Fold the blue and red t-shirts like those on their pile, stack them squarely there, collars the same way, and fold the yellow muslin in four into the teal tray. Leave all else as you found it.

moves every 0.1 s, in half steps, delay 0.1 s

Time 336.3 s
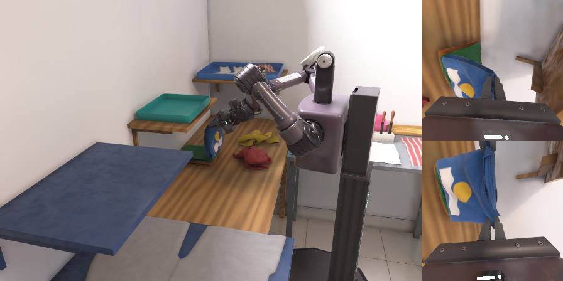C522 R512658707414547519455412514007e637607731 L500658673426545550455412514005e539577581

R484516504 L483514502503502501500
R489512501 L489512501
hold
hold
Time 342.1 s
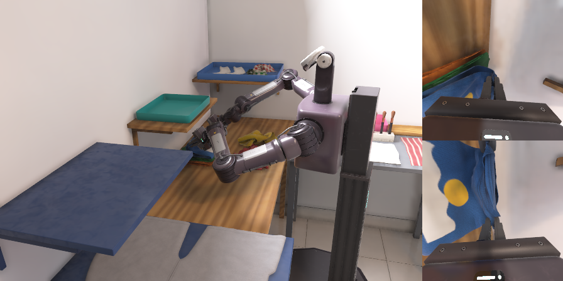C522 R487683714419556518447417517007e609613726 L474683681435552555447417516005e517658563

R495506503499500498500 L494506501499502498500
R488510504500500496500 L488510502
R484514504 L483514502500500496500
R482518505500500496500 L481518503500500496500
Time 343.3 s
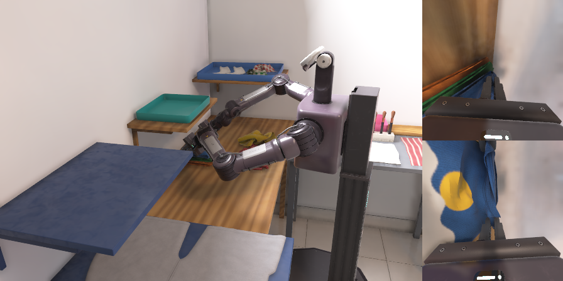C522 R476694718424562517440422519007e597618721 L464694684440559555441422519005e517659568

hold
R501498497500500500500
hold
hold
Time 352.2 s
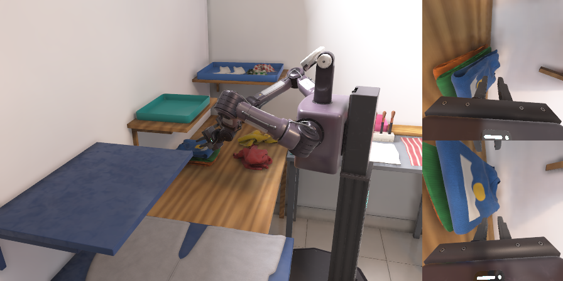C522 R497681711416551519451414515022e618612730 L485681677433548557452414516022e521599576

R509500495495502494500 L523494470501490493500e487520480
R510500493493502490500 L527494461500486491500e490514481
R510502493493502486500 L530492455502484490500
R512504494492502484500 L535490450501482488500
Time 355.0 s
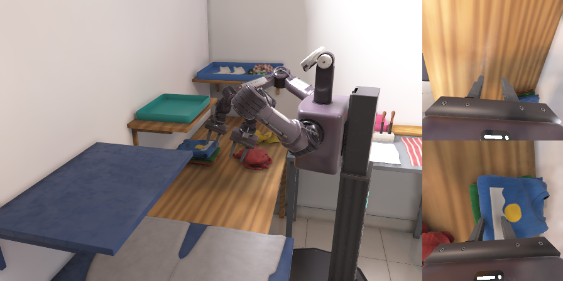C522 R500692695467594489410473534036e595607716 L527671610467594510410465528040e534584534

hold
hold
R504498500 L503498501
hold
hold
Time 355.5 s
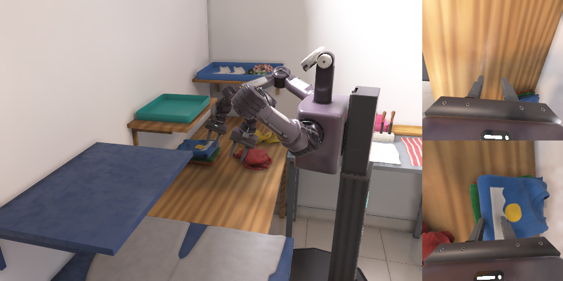C522 R500692695467594489410473534036e595607716 L527671610467594510410465528040e534584535

L503500501
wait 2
R504500498
R507502496
R509504495
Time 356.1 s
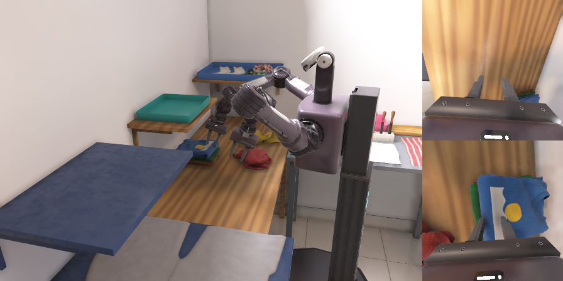C522 R500692695467594489410473534036e595607716 L527671611467594510410465528040e534584535

R511504494
R511504494
R509506495
R505508497
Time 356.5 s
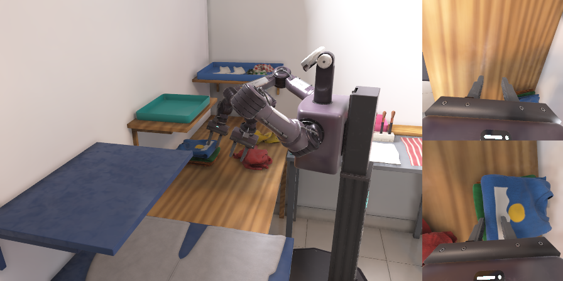C522 R502693694467594489410473534036e596608717 L528671611467594510410465528040e534584535

R503510496
R503510496
R503510496
R502510499
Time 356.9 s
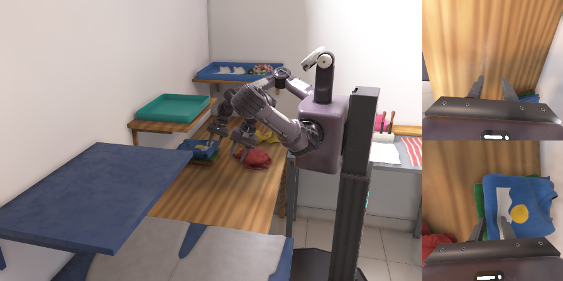C522 R502695693467594489410473534036e596609717 L527671611467594510410465528040e534584535

R502510499
R502510499
R502508499
R502504499
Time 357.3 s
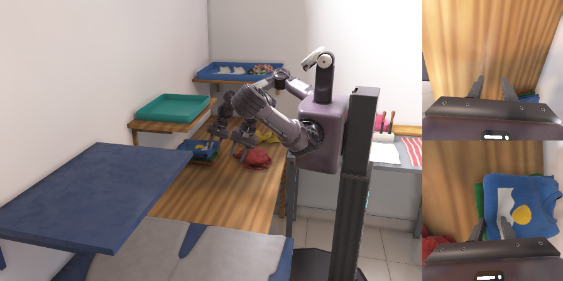C522 R502698693467594489410473534036e595610717 L528671611467594510410465528040e534584535

R502502499
hold
hold
R498500501501500497488
R496500500
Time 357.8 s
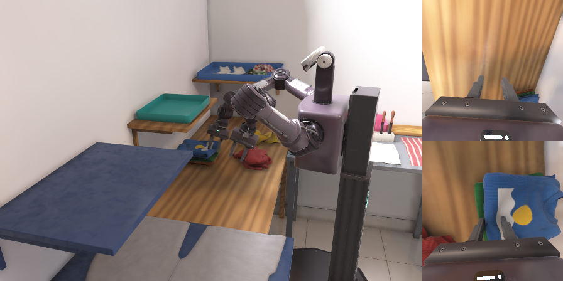C522 R502699693467594489410473534036e595610717 L528671611467594510410465528040e534584535

R496500500500500500500
hold
R496500502500500500490
R495500503
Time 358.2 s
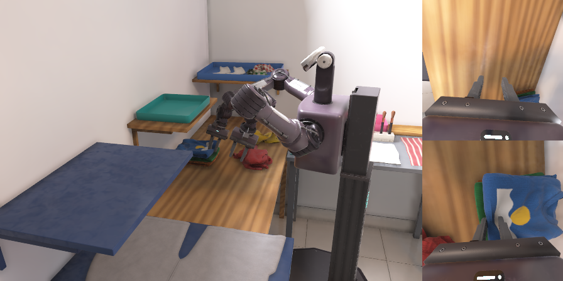C522 R501699693468594489410473534018e594610716 L528671611467594510410465528040e534584535

R498500501500500500497
R500500500501500502493
R498500501501500502494
R496500502500500500500
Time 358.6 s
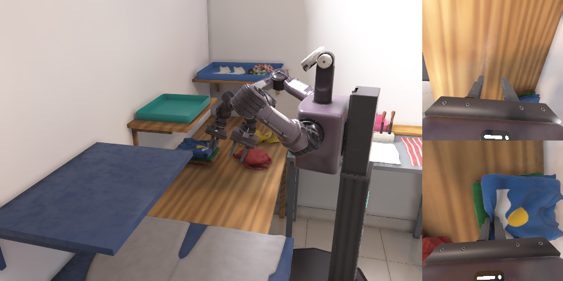C522 R500699694468594490410473534008e593610716 L528671611467594510410465528040e534584535

R496502502
R498502501
hold
hold
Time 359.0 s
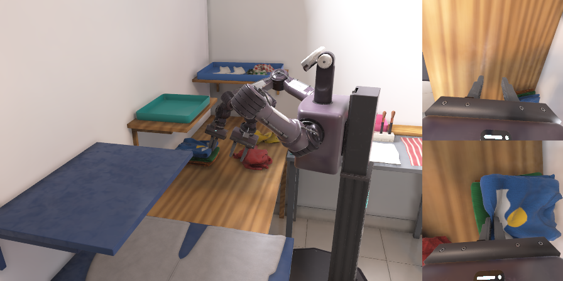C522 R500698694468594489410473534006e593610715 L528671611467594510410465528040e534584535

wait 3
R502498499
R504496498
R506496499
R508494498499500503500
R512496496
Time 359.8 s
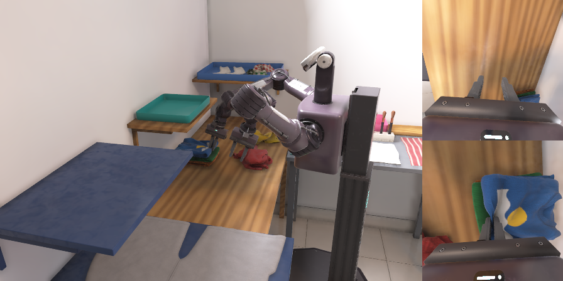C522 R500698694468594489410473534006e593610716 L527671611467594510410465528040e534584535

R515498494
R515498494
R516498496
R516500496
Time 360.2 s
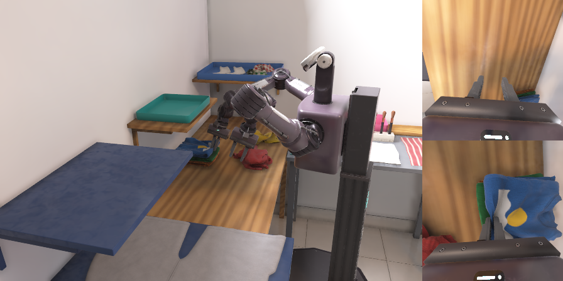C522 R503697693467594489410472534006e596610717 L528671611467594510410465528040e534584535

R514500497
R512500496
R510500497
hold
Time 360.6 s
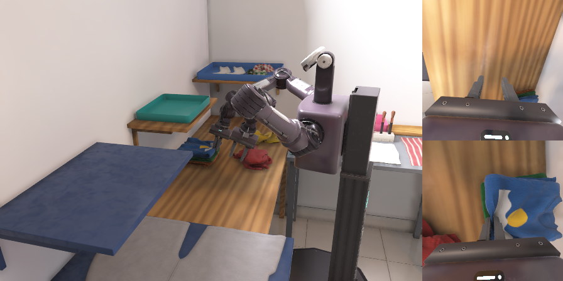C522 R505698692467594489410472534006e597610719 L528671611467594510410465528040e534584535

hold
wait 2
R508500498499502498500
R512498496
R510498497
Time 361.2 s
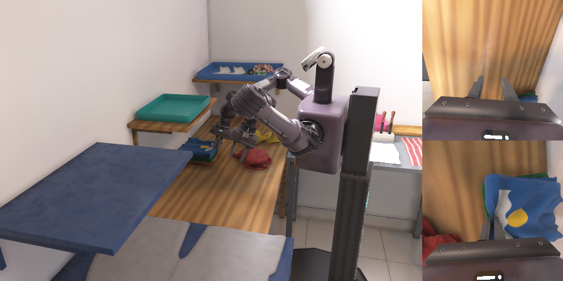C522 R506698692468594489410473535006e598610719 L527671611467594510410465528040e534584535

hold
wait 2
R502500499500500500527
hold
hold
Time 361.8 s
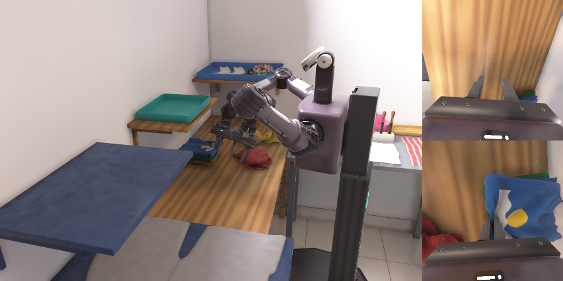C522 R507698692468594489410473535006e598609719 L527671611467594510410465528040e534584535

hold
R502498499
hold
hold
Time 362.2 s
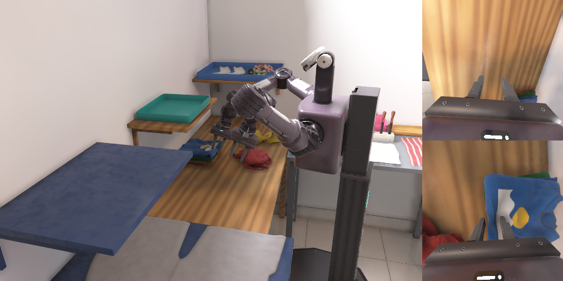C522 R507698692468594489410473535033e598609719 L528671611467594510410465528040e534584535

hold
R504488498
R506478499
R511466499500498500500
R515458499502498499507
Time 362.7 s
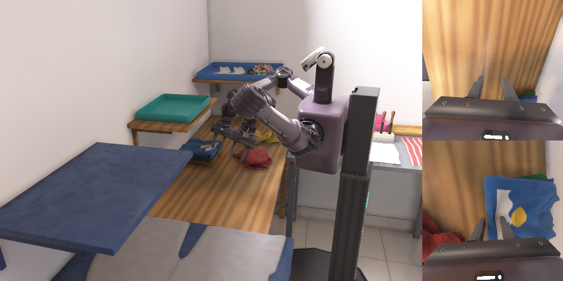C522 R507695692468594489410473535033e599608719 L527671611467594510410465528040e534584535

R522456504503500501500
R531458511503500501500 L502498499
R539462523503500501500e540478513
R544464529504500503500
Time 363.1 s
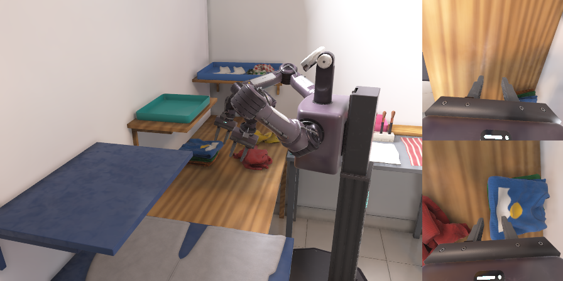C522 R513686693467594491410472534040e605604721 L527671611467594510410465528040e534584535

R552468531504500503500
R554470530504500500500
R552468527
R550468521504500498500
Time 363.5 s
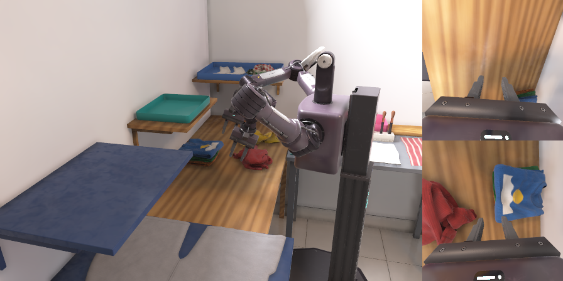C522 R524679700466594493410470533040e617601725 L528671611467594510410465528040e534584535

R551468516504500495500
R553468515505500493500
R555470514506500495500
R554472512506500495500
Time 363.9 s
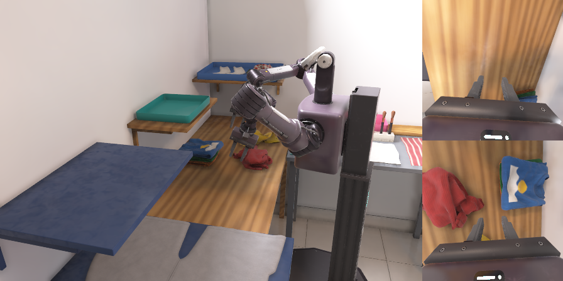C522 R535672704469595496410472532040e627599727 L528671611467594510410465528040e534584535

R550474510503500494500
R544476506503500496500
R533482503503500496500
R525488500503500496500
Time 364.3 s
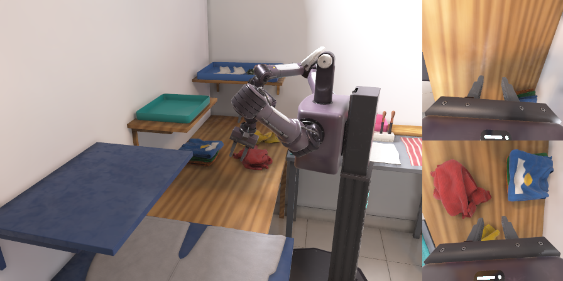C522 R545667707472596499409473531040e635599728 L528671611467594510410465528040e534584535

R513494500
R504498500
hold
hold
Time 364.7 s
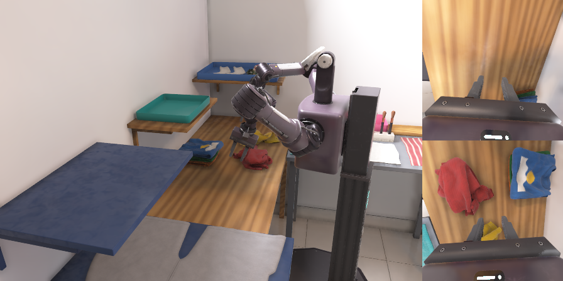C522 R547666707473596500408474531040e637599728 L528671611467594510410465528040e534584535

hold
hold
R501498497
hold
R501498497
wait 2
L497500504499504503500
L492502511498510505500
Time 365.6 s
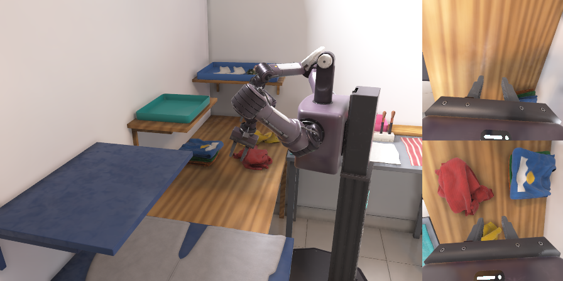C522 R547666707473596500408474531040e637599728 L527671611467594510411465528040e534584535

L486502521497514508500
L480502526498520510500
L476506533498524513500
L474506536496526513500
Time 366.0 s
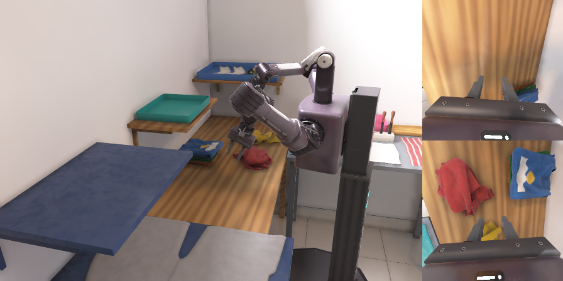C522 R547666707473596500408474531040e637599728 L524672616462592513417460540040e533583539

L473506539495528516500e494492537
L474506541497528515500
L474506541497528515500
L474506541497528515500
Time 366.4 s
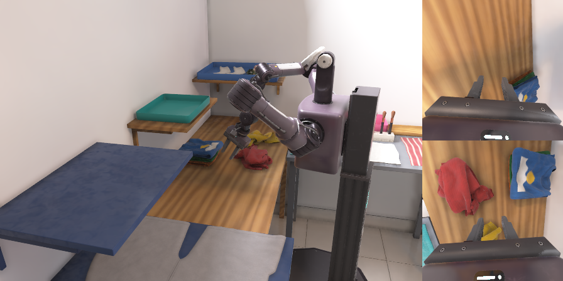C522 R547666707473596500408474531040e637599728 L517674625456588519432454557040e531582547

L474508541497528515500
L472508542496526518500
L473508543496526518500e495500539
L475508543494524519500
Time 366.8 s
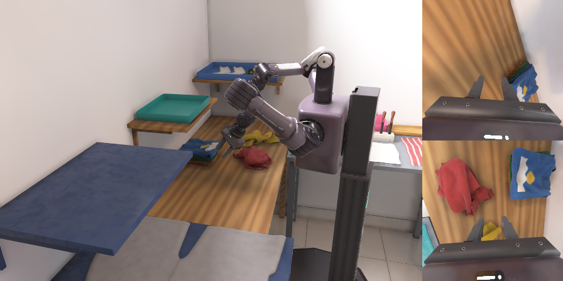C522 R547666707473596500408474531040e637599728 L511676635449582525452449571040e529583553

L475508543491522521500
L476508544489520522500
L476508544490518523500
L477508546490518523500
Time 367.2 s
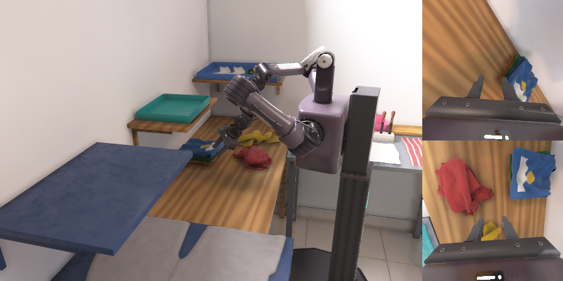C522 R547666707473596500408474531040e637599728 L505678645442576528473449581040e529583565

L477510546488518524500
L477510546488518524500
L477510546488518524500e512510562
L474510545490518523500e514512556
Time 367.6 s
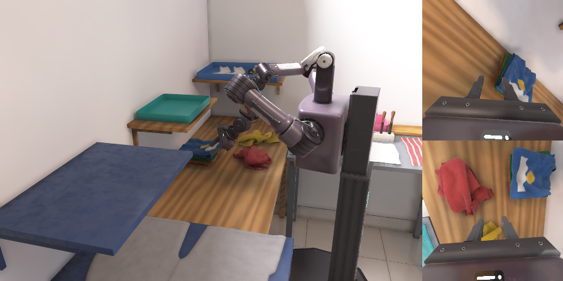C522 R547666707473596500408474531040e637599728 L500680656432567530494454588040e530585579

L472510546489518522500
L470510545489518522500e497530542
L468510546489518522500e482546530
Re498494496 L465512545491514521500e475554522
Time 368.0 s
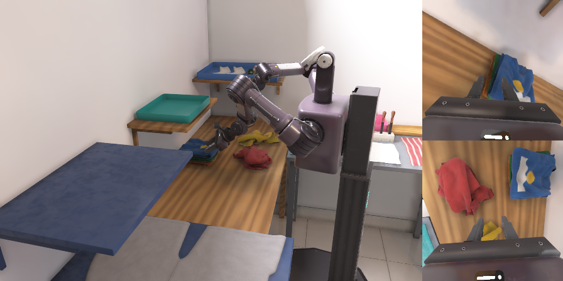C522 R547666707473596500408474531040e637599728 L493683667426558534513463592040e532589590

L461510545493510517500e481552524
L457510547492508515500e482552521
L453510547494508514500e479556516
L450512542493508513500e484552517
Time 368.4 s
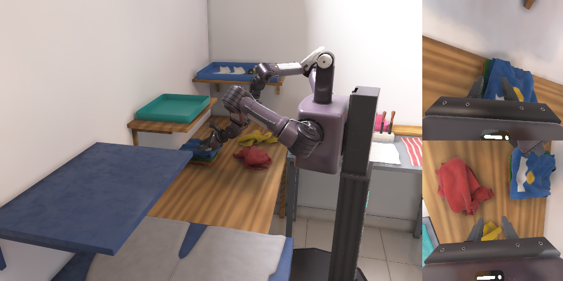C522 R547666707473596500408474531040e637598727 L484686678422551536525472593040e528600595

L446512535496506509500e485548510
L445510529e488542506
L449508522e488540504
L456508519e488540504
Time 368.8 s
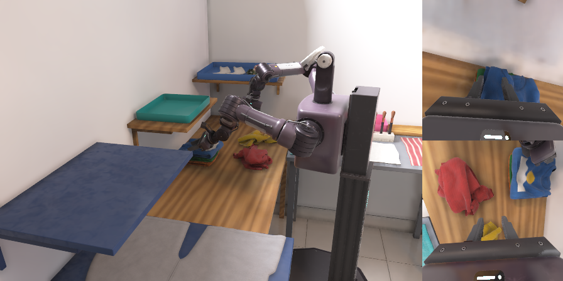C522 R547666707473596500408474531040e637598727 L472689686420548537529476593040e525610597

L464506512e493530504
L476502506
L489500501
hold
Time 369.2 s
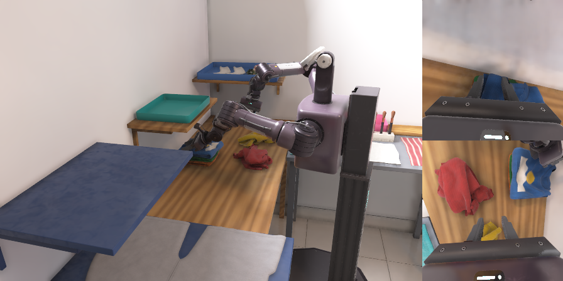C522 R547666707473596500408474531040e637598727 L464690689420548538529475593040e523615597

hold
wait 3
L500498496
hold
hold
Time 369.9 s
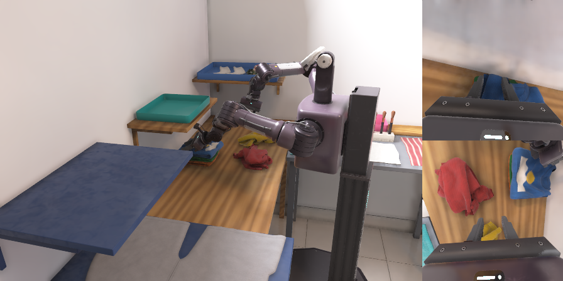C522 R547666707473596500408474531040e637598727 L464690689420548538529475592040e523616597

hold
L501500497499500498500
L498502496497502495500
L497506495495502491500
L496508493496502488500
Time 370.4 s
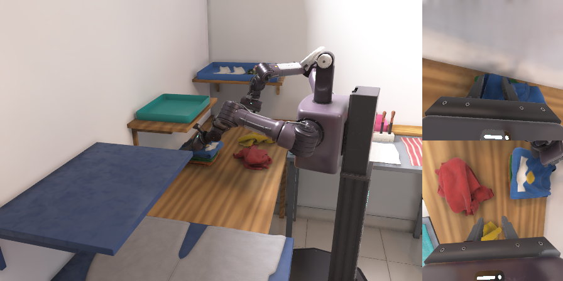C522 R547666707473596500408474531040e637598727 L464691689422550538529476593040e523616597

L497510495495504487500
L496510497496504488500
L498510496497504490500
L500512496497502490500
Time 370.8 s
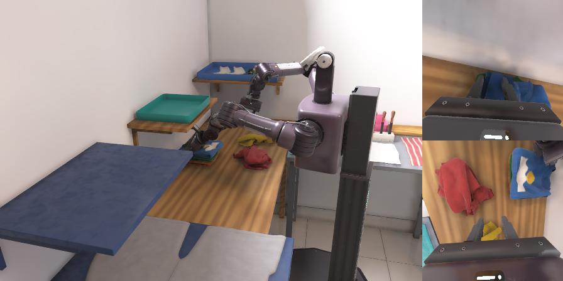C522 R547666707473596500408474531040e637598727 L463693688428558538529476593040e522616596

L501510497497502490500
L499510498
L499508498
L501510497
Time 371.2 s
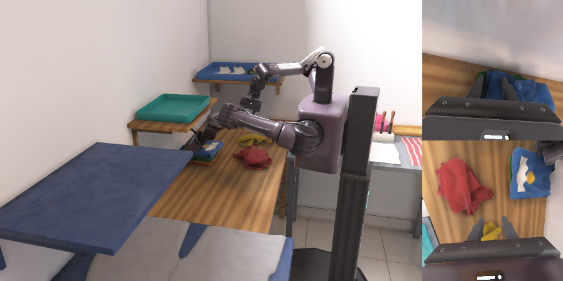C522 R547666707473596500408474531040e637598727 L462696688431562537529477593040e522617595

L501508497
L501506497
hold
hold
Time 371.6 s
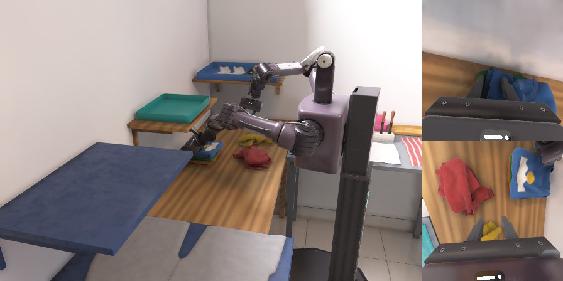C522 R547666707473596500408474531040e637598727 L462697688431562538529477593040e522618596

hold
hold
L501502502502500499487
L503502505
L503500505502500499500
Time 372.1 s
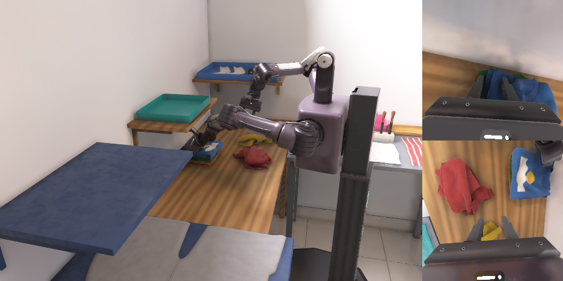C522 R547666707473596500408474531040e637598727 L462698688431562537529476593040e522618596

L503500505
L503500505
L503500505500500500490
L504500503500500500490
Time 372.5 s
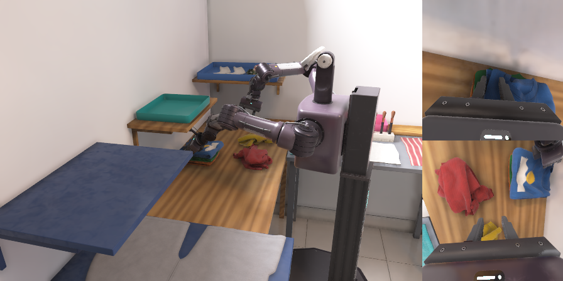C522 R547666707473596500408474531040e637598727 L463697690431562538529476593021e522619597

L502502499500500500490
L503502501500500500491
L504504503499500498494
L504506503499500498495
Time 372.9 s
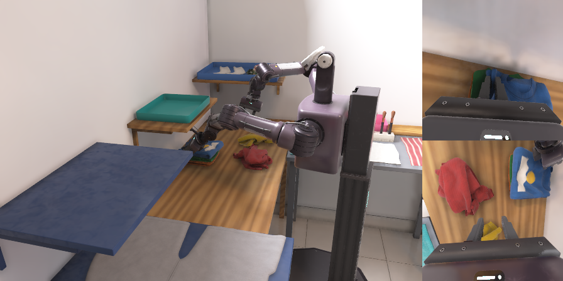C522 R547666707473596500408474531040e637598727 L463697691431562538529475592007e523619598

hold
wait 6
L502504499
L500502496
L500502491
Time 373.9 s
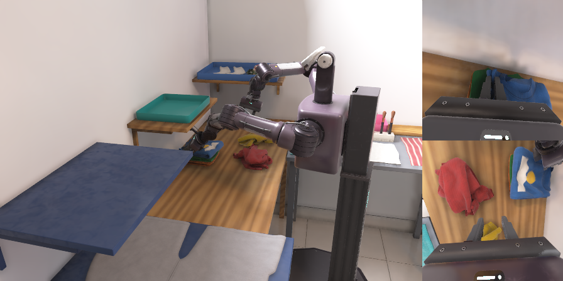C522 R547666707473596500408474531040e637598727 L463697691431562538529476593007e523619598

L499500489
L496500484499500498500
L496500480
L496502480
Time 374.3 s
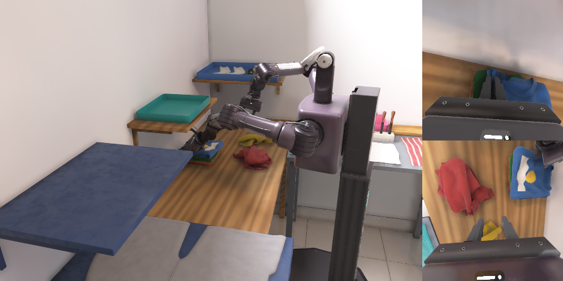C522 R547666707473596500408474531040e637598727 L463697690432563538529475592007e522618596

L495502482
L496502484
L497502486
L497502490
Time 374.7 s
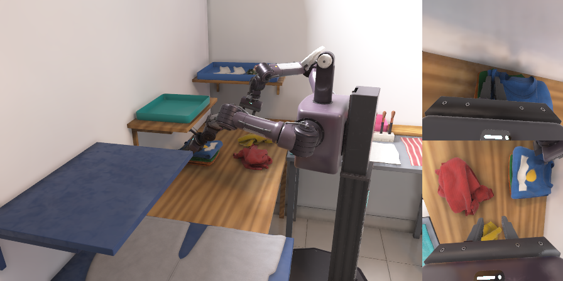C522 R547666707473596500408474531040e637598727 L462697687432563538529475592007e521618594

hold
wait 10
L496502488
L497500486498500501500
hold
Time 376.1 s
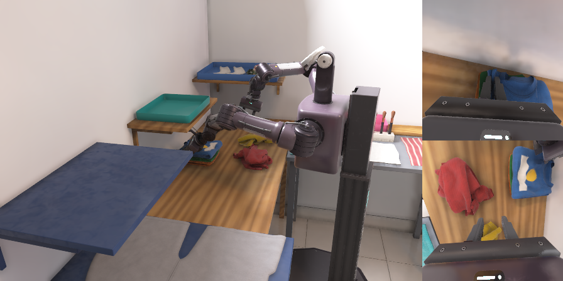C522 R547666707473596500408474531040e637598727 L462697687432563538529475592007e521617593

L498502492498498501500
hold
hold
L501498497500500500500
